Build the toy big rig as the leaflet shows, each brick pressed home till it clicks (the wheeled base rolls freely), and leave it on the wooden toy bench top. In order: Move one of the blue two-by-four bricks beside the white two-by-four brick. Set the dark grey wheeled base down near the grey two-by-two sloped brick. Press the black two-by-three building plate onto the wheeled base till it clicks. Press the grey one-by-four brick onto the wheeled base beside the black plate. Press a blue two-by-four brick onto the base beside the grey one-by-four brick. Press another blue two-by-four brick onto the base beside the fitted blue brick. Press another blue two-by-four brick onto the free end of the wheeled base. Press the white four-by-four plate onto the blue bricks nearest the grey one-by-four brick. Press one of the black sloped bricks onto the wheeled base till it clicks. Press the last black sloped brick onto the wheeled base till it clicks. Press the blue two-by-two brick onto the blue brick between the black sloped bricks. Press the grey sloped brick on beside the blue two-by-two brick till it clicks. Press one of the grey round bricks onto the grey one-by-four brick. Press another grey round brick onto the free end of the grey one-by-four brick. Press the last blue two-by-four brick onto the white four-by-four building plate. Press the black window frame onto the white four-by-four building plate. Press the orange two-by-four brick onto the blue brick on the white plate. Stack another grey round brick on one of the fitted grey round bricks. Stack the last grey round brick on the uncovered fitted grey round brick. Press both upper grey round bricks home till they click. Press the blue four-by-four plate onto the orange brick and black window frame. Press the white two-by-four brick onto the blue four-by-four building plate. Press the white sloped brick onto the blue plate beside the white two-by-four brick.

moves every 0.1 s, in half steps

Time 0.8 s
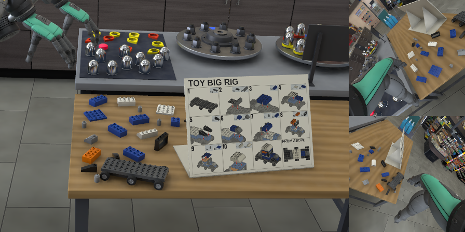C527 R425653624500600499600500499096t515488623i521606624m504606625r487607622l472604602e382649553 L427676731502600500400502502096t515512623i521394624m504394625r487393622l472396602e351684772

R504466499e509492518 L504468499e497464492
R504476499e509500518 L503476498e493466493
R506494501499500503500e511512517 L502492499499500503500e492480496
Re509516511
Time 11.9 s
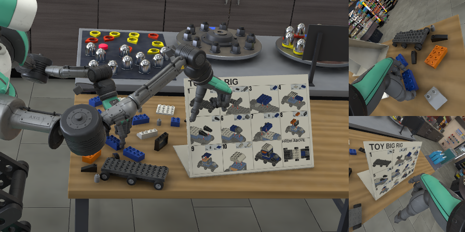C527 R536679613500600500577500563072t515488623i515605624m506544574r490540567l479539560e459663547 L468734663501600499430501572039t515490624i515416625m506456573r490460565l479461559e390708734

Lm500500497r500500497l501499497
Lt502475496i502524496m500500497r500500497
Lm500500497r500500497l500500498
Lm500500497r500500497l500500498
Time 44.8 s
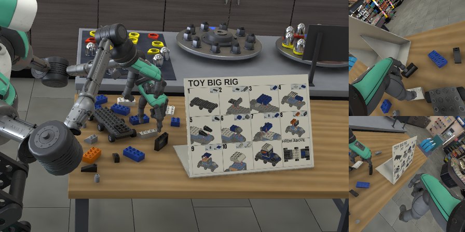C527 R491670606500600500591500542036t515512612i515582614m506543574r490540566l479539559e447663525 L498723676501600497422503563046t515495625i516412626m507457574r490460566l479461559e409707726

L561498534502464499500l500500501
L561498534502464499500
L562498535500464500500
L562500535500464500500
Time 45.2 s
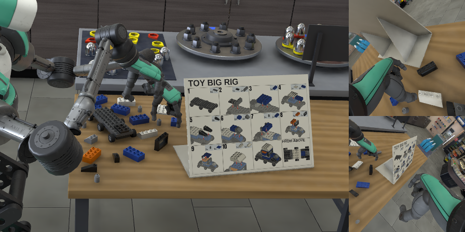C527 R491670606500600500591500542036t515512612i515582614m506543574r490540566l479539559e447663525 L511723684501600497409502540051t515498624i515408625m507457575r490460566l479461560e415705722

L561502537503464501500
L559502535503462501500
L561502534502462499500
L561502534502464499500
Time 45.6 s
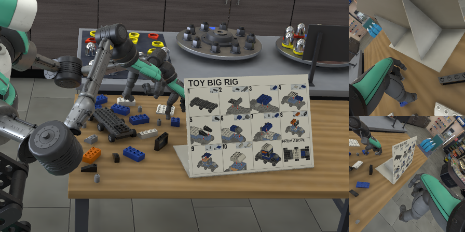C527 R491670606500600500591500542036t515512612i515582614m506543574r490540566l479539559e447663525 L523723691501600498401501515051t515498624i515408625m507457575r490460566l479461560e422702717

L562502535500464500500
L561504534502464499500
L558506533502466499500
L551506529502470499500
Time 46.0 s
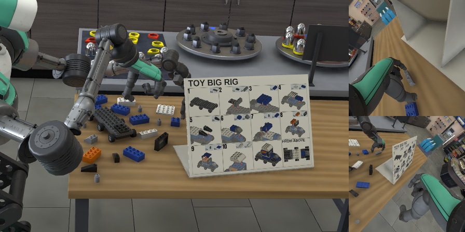C527 R491670606500600500591500542036t515512612i515582614m506543574r490540566l479539559e447663525 L536724699500600498401500489051t515498624i515408625m507457575r490460566l479461560e430696710

L539506522502476499500
L524504515502484499500
L512502507
hold
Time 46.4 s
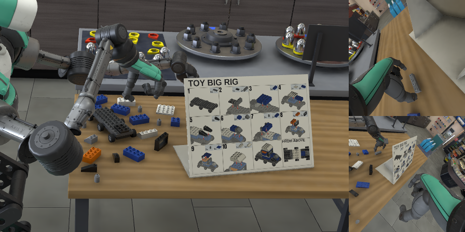C527 R491670606500600500591500542036t515512612i515582614m506543574r490540566l479539559e447663525 L542726702500600498403500477051t515498624i515408625m507457575r490460566l479461560e434692706

hold
L496510498
L494522499
L496534501
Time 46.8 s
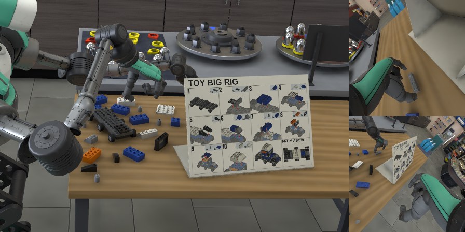C527 R491670606500600500591500542036t515512612i515582614m506543574r490540566l479539559e447663525 L541728702501600498403500477051t515498624i515408625m507457575r490460566l479461560e434694706

L500536500
L499530498
L499520498
L500510500
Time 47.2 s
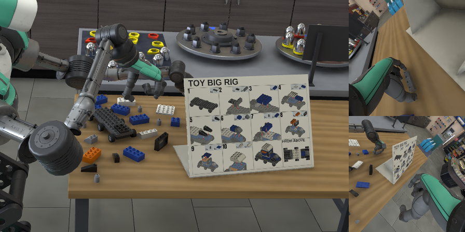C527 R491670606500600500591500542036t515512612i515582614m506543574r490540566l479539559e447663525 L541734702501600498403500477051t515498624i515408625m507457575r490460566l479461560e433696705

hold
hold
Lt500496500i500504500
Lt500494500i500506500
Li500506500
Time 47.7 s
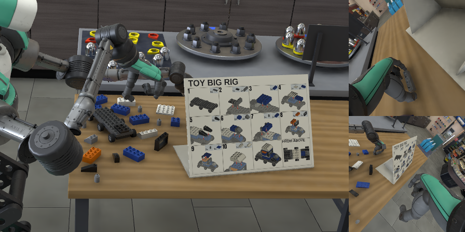C527 R491670606500600500591500542036t515512612i515582614m506543574r490540566l479539559e447663525 L541735702501600498403500477046t515495624i515411625m507457575r490460566l479461560e433696705

Lt500495500i500506500
Lt500495500i500506500
Lt500495500i500506500
Lt500495500m500500499r500500499
Lt501485499i501515499m500500497r500500497l500500498
Lt501475497i502524497
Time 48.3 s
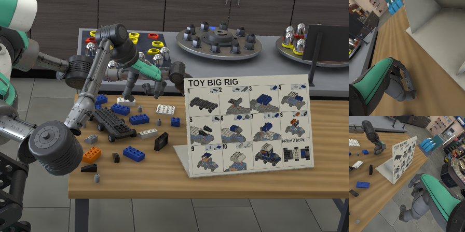C527 R491670606500600500591500542036t515512612i515582614m506543574r490540566l479539559e447663525 L541734702501600498403500477040t515491624i515417625m507457574r490460565l479461559e433696705

Lt502473496i503526496m500500497r500500497l501500497
Lt502472496i503527495m500500497r500500497l501499497
Li502527495m500500497r500500497
Lm500500497r500500497l501500498
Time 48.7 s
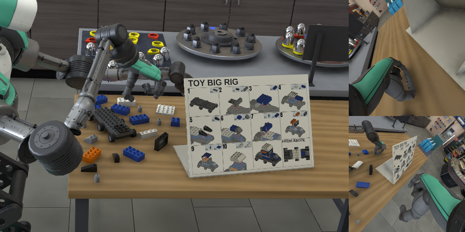C527 R491670606500600500591500542036t515512612i515582614m506543574r490540566l479539559e447663525 L541734702501600498403500477038t515490624i516418625m507457570r490460562l479460556e433696705

Lm500500497r500500497l500500498
hold
L497498499m500500497r500499497l500500498
L491484504
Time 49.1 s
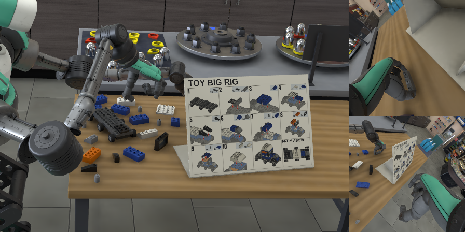C527 R491670606500600500591500542036t515512612i515582614m506543574r490540566l479539559e447663525 L541734702501600498403500477038t515490624i514418625m507457567r490460559l479460554e433696705

L481470508m500500497l500499498
L461450509
L438440508m500499498r499499499e462512554
L420438496
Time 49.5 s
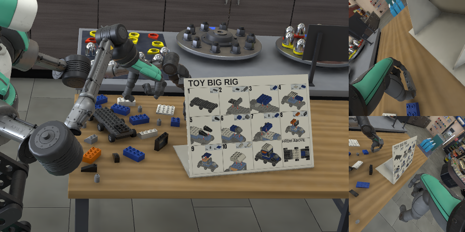C527 R491670606500600500591500542036t515512612i515582614m506543574r490540566l479539559e447663525 L534725704501600499403501477038t515490624i514418625m507456564r490459557l478459552e428698713

L410446481501500502500
L406458464r500499499l500499499
L408470449
L412480434
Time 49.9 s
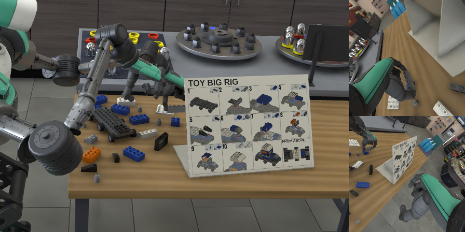C527 R491670606500600500591500542036t515512612i515582614m506543574r490540566l479539559e447663525 L515716697502600500403502477039t515490624i514418625m507456563r490458556l478458551e418703721

L420488424
L437498417
L458504415501500502500
L479506430
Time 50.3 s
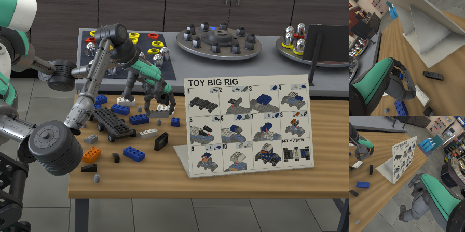C527 R491670606500600500591500542036t515512612i515582614m506543574r490540566l479539559e447663525 L502715680501600500403501477039t515490624i514418625m507456563r490458556l478458551e416707719

L493506450e517500479
L499504474499500503500
hold
hold
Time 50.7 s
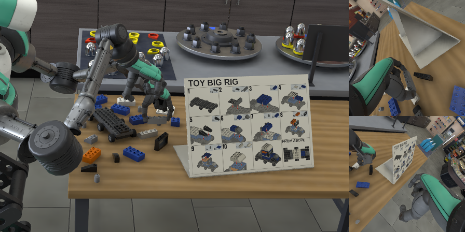C527 R491670606500600500591500542036t515512612i515582614m506543574r490540566l479539559e447662525 L501716673500600501403500477039t515490624i514418625m507456563r490458556l478458551e418707716

hold
R500494500 L500494500
R497482499e499498506 L499482498e496494491
R496466501502498499500e498488511 L497464499499500498500e491480482
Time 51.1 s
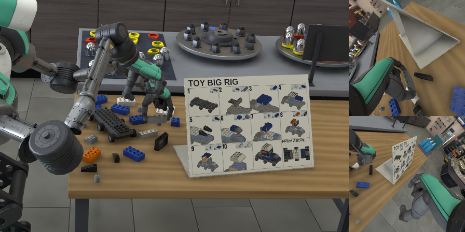C527 R491668606500600500591500542036t515512612i515582614m506543574r490540566l479539559e447662525 L501715673500600500403500477039t515490624i514418625m507456563r490458556l478458551e419707715

R496452501501498497500e493476512 L497450499501500497500e487464480
R494446499e496468515 L497444499e488456479
R497446499e496464515 L498446501t500472495r500499500e491454479
R500454500e493464512 L500454500e489456483
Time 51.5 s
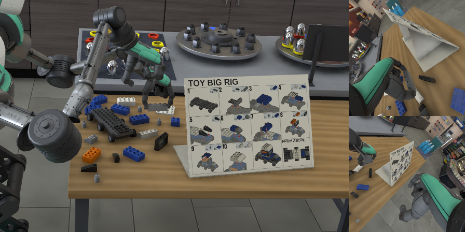C527 R490657606501600500590499543036t515512612i515582614m506543574r490540566l479539559e446656528 L501703673501600501403501477039t515490624i514418625m507456563r490458556l478458551e417698711

R503456501e492464510 L500458500e490456485
R501456502e491464508 L500458500e491456487
R500460500e491464508 L500458500e489458488
R500460500e491466508 L500458500e491458487
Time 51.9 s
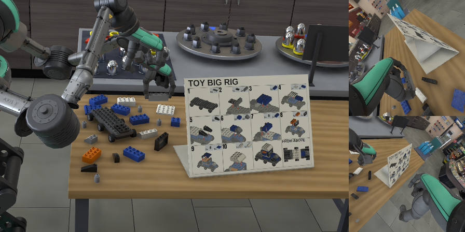C527 R490648606501600500590499543036t515512612i515582614m506543574r490540566l479539559e445648530 L501694674501600501403501477038t514490624i514418625m507456563r490457556l478458551e415689708

R500460500e491466508 L500460500t503473496e489458488
R502460499e492466510 L500462500e491458487
R502462499e492468510 L500462500e490460485
R501466502e492470510 L500466500e489462483
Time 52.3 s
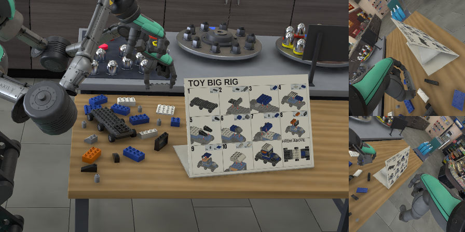C527 R490639606501600500590499543036t515512612i515582614m506543574r490540566l479539559e443641532 L501686674501600501403501477039t514490624i514418625m507456563r490457556l478458551e413680705

R501476502501500502500e493478507 L500478500e489470483
R502492499e497494509 Le493486486
R502502499
L502502499
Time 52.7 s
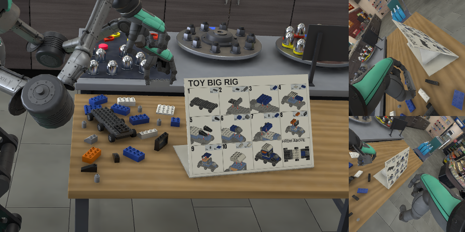C527 R491637606500600501590500543036t515512612i515582614m506543574r490540566l479539559e442639533 L501683674501600501403501477039t514490624i514418625m507456563r490457556l478458551e411677702

L502498499500500500500
hold
hold
B502508499
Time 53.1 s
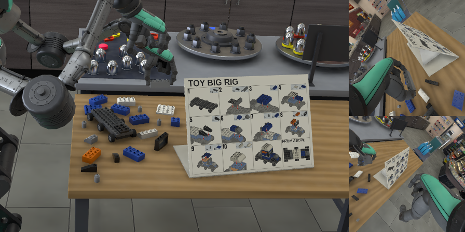C527 R491637606500600501590500543036t515512612i515582614m506543574r490540566l479539559e442639533 L501683673501600501403501477039t514490624i514418625m507456563r490457556l478458551e411677702

B505522497
B508535494
L501502516498500501500 B508537494
B507529496
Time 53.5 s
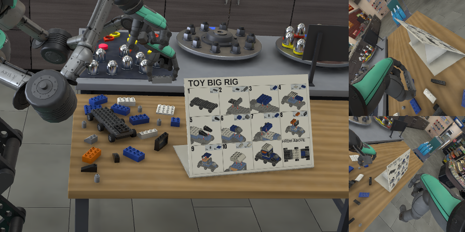C527 R492637617500600501591500542036t515512612i515582614m506543574r490540566l479539559e442639544 L503683684501600501402501478039t514490624i514418625m507456563r490457556l478458551e413677714

hold
hold
hold
hold
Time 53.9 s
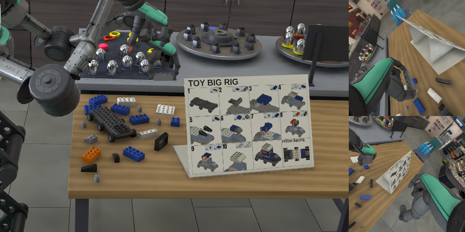C527 R492637618500600501591500541036t515512612i515582614m506543574r490540566l479539559e442639547 L503683686500600501402501479039t514490624i514418625m507456563r490457556l478458551e414677717

R498498508498500501500
R499498517
hold
hold
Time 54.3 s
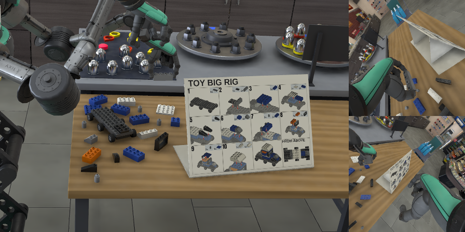C527 R492637621499600500591501542036t515512612i515582614m506543574r490540566l479539559e442639548 L503683687500600500402500479039t514490624i514418625m507456563r490457556l478458551e414676717

hold
hold
L498498501
L487496499500498500500
